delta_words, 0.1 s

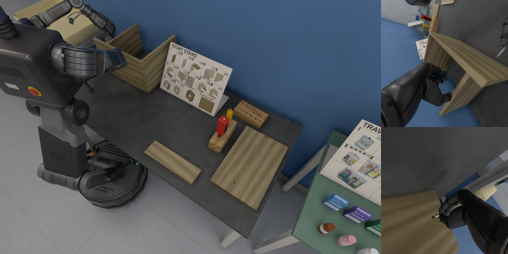R -593 943 1114, 54 2 84, -65 64 40, 0, tips 15 38 123, 23 51 125, 6 50 124, -10 43 57, -21 41 52. L -504 781 1247, 29 86 42, -74 -8 67, 34, tips 14 -22 124, 22 -71 126, 4 -71 125, -13 -71 122, -27 -74 109. Base. Camera 1050, 0 83 56, 100 0 0

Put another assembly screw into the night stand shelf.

R right 2 away 4 tipnear 1 open 1t500502499i500498499m500499499r500500499l500500500 L right 0 open 1t500500500i500500500m500500501r500500500l500500500 B500500500
